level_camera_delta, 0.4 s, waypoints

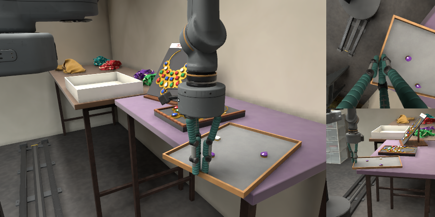R 76 304 500, -1 100 -1, -23 1 97, 11. Camera 325, -1 30 95, 100 3 0

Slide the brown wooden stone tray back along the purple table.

R577500559501499500497
